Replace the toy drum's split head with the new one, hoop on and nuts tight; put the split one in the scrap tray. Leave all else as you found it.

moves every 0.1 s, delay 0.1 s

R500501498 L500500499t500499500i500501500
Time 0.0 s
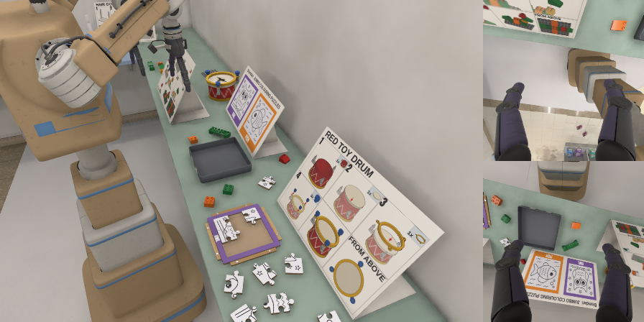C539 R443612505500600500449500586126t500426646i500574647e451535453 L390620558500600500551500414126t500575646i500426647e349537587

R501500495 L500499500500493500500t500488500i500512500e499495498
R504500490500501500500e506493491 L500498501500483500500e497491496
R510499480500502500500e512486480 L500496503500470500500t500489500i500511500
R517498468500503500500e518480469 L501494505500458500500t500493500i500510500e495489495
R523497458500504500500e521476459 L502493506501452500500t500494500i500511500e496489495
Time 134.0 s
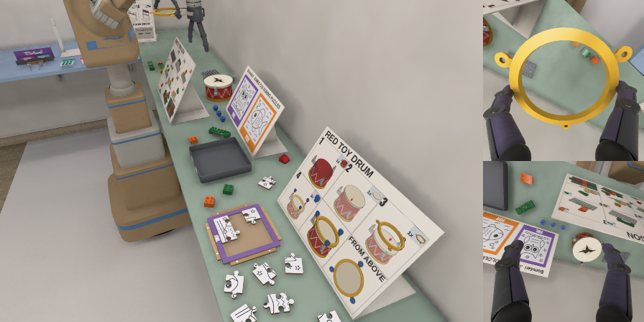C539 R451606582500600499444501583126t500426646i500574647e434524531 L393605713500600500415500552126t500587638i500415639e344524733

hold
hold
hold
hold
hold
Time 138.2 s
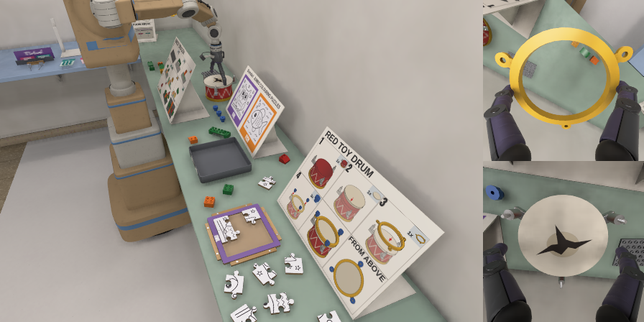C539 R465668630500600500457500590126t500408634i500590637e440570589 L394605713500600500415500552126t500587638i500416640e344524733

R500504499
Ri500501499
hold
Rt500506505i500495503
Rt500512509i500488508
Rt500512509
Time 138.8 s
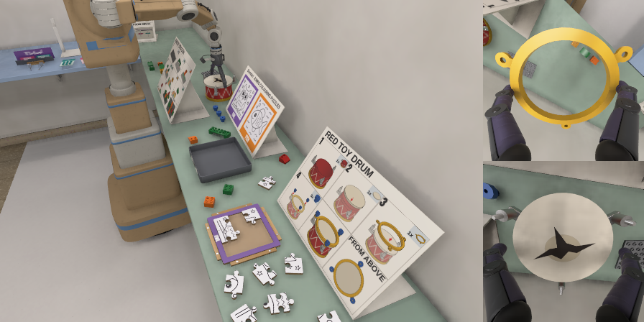C539 R465670630500600500457500590126t500407633i500593634e440572589 L394605713500600500415500552126t500587638i500415640e344524733

Rt500503502i500494504
Rt500503501i500493503
Rt500508503i500486506
Rt500514506i500479508
Ri500480507
R499500499
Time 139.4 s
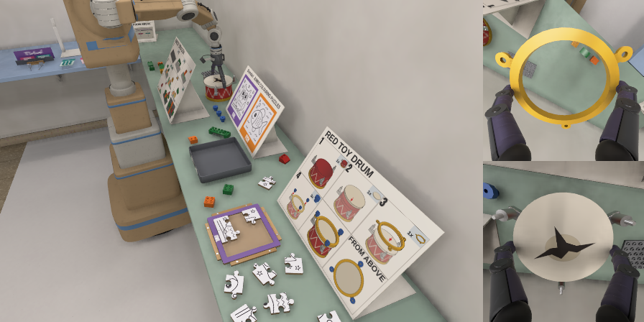C539 R465670630500600500457500590126t500418641i500580642e440572589 L394605713500600500415500552126t500587638i500415640e344524733

R499496499
R499489499
R499477499
R499467497
R500457489500499501500
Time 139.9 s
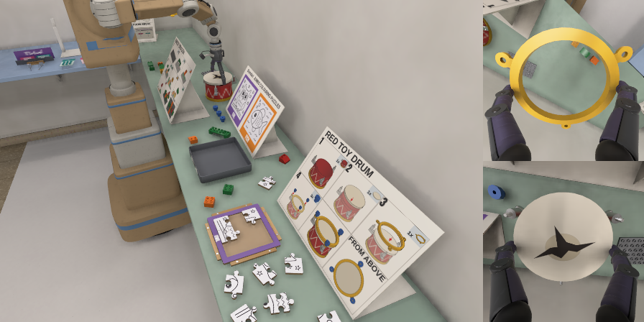C539 R465663630501600500457500590126t500418642i500580642e441568588 L394605713500600500415500552126t500587638i500415640e344524733

R500452479500497501500
R501456464500495501500
R501467452500494501500
R501481444499493501500
R502490439499492501500
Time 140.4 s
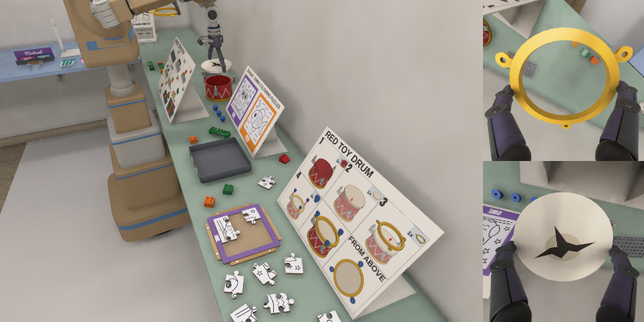C539 R466642614501600501450500587126t500418642i500580642e447551570 L394605713500600500415500552126t500587638i500415640e344524733

R502497438499491501500
R502500437500491501500
R501501437500492500500
R502501437499492500500
R502501439499492500500
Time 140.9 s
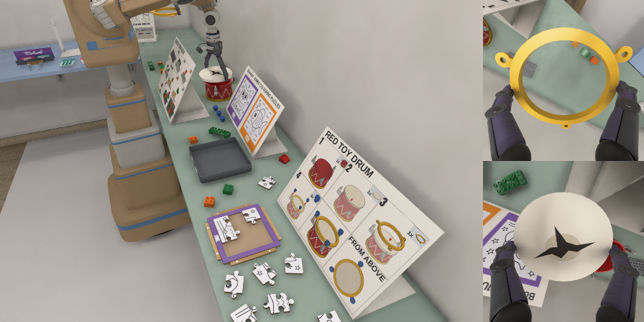C539 R467641578501600501436500577126t500418642i500580642e447547534 L394604712500600500415500552126t500587638i500415640e344524733

R501501440499491501500 Lt500487506i500517507
R501501439499491501500e482509451
R502501439499492500500e479511453
R502501438499492500500e477510458
R502500440499492500500e476507464
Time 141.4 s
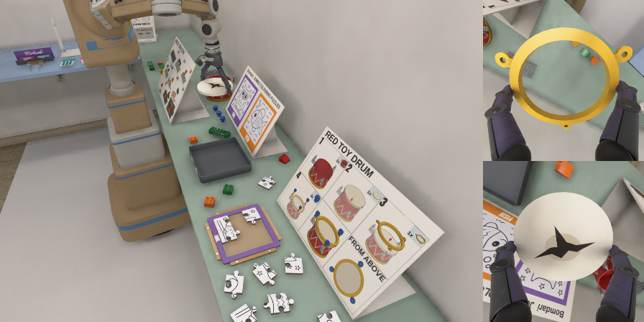C539 R469641550500600501426499568126t500418642i500580642e439551513 L394604712500600500415500552126t500587638i500415640e344524733

R501501440499492500500
R502501439499492500500
R502501439499492499500
R502501439499492499500
R502504440499492500500
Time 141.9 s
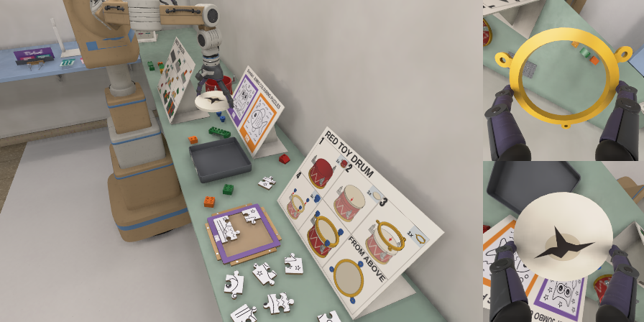C539 R470641514500600501416499554126t500418642i500580642e424559493 L394604712500600500415500552126t500587638i500415640e345524733

R503508441499492500500
R502518445498492499500
R502529451498493499500e500513499 Le501499499
R501541468498496499500e506515503
R501550483498498499500e509516506
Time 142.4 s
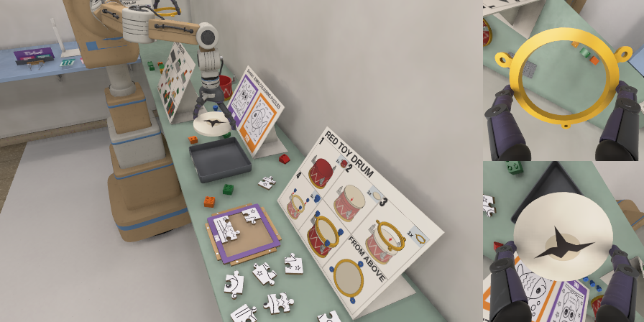C539 R471650490499600501410499544126t500418642i500580642e421564491 L394604712500600500415500552126t500587638i500415640e345524733

R501552493e511519508
R501547499e512517509
R500536501
R500523502
R500511502
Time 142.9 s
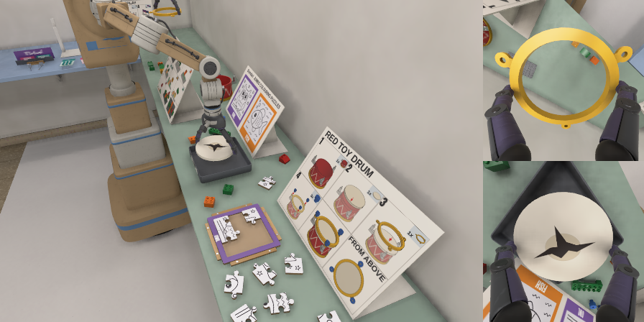C539 R471674487500600500410500543126t500418642i500580642e427573496 L394604712500600500415500552126t500587638i500415640e345524733

hold
R500501501
hold
hold
R501505501
R503510501
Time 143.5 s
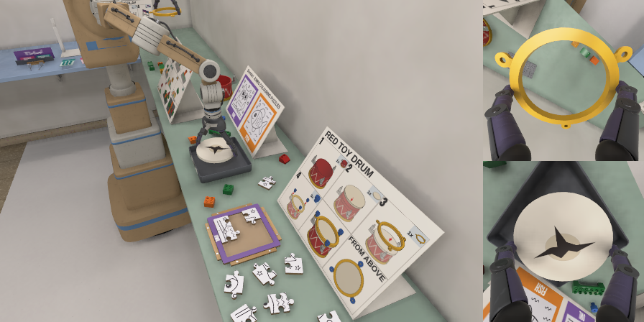C539 R471675487500600500410500543126t500418642i500580642e427573496 L394604712500600500415500552126t500587638i500415640e345524733

R504516501
R505520501
R503520500
R501518500
R499515500
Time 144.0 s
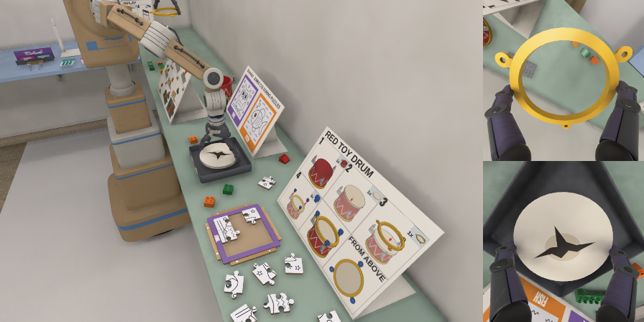C539 R474683488500600500410500543126t500418642i500580642e431579501 L394604712500600500415500552126t500587638i500415640e345524733

R499511500
R499506500
R499502500
hold
hold
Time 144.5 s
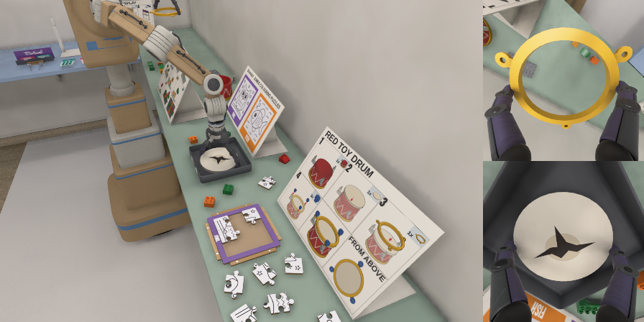C539 R474688488500600500410500543126t500418642i500580642e432582503 L394604712500600500415500552126t500587638i500415640e345524733

hold
hold
R500501501
hold
R500500501
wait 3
Rt500506503i500491504
Rt500499500i500500501
Rt500498498i500502498
Rt500496497i500504497
Rt500489491i500511492
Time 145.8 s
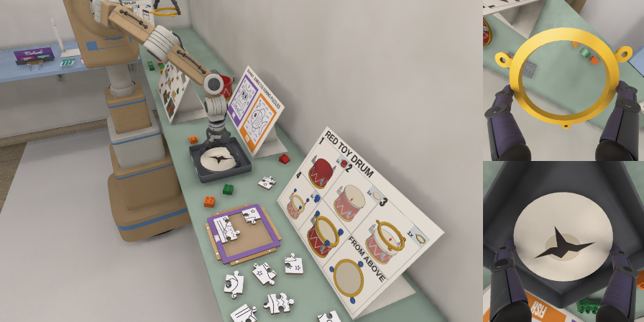C539 R474687488500600500410500543126t500416640i500582641e432582503 L394604712500600500415500552126t500587638i500415640e345524733

Rt500488491i500514491
Rt500492494i500509494
hold
hold
Rt500501501
R499498500
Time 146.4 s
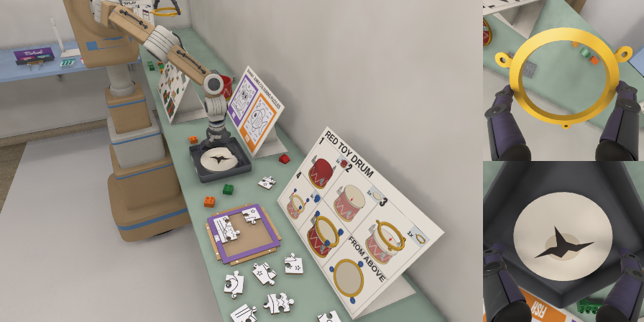C539 R474687488500600500410500543126t500405632i500593634e432582503 L394604712500600500415500552126t500587638i500415640e345524733

R499492500
R499486500
R498481501
R498475504500506500500
R499469510501516500500
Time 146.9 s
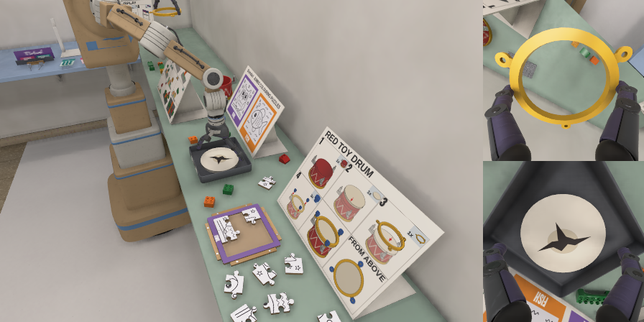C539 R474681488500600500410501544126t500406633i500593634e431578501 L394604712500600500415500552126t500587638i500415640e345524733

R499464518501529501500
R498459526500543501500
R497459529500547501500
R498463527500544501500
R498471521501536501500
